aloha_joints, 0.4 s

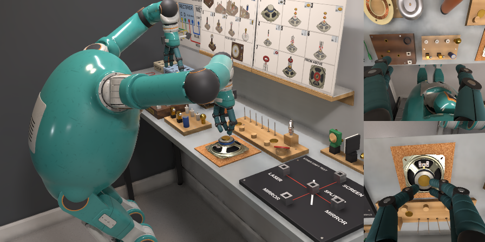R joints 100 95 -69 130 101 -84 -36, 390 -283 904, 0 0 -100, -9 100 0, 20, tips 0 -19 145, 12 18 146, -12 18 147. L joints 124 60 -60 121 -63 101 3, 361 90 1043, -1 0 -100, 0 -100 0, 126, tips 0 75 145, 12 -74 147, -12 -74 147. Torso joints 396. Base. Camera -201 -1517 1527, 31 87 -39, 92 -37 -10
[2.172, 1.053, -1.044, 2.104, -1.093, 1.765, 0.056, 1.00, 0.000, 0.075, 0.145, 0.012, -0.074, 0.147, -0.012, -0.074, 0.147, 1.753, 1.662, -1.207, 2.274, 1.761, -1.468, -0.630, 0.16, 0.000, -0.019, 0.145, 0.012, 0.018, 0.146, -0.012, 0.018, 0.147, 0.396, 0.000, 0.000, 0.000]

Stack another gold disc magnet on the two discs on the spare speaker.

[2.166, 1.054, -1.046, 2.106, -1.096, 1.761, 0.055, 1.00, 0.000, 0.075, 0.145, 0.012, -0.074, 0.147, -0.012, -0.074, 0.147, 1.760, 1.563, -1.227, 1.994, 1.744, -1.510, -0.814, 0.17, 0.000, -0.020, 0.146, 0.012, 0.019, 0.147, -0.012, 0.019, 0.147, 0.397, 0.000, 0.000, 0.000]
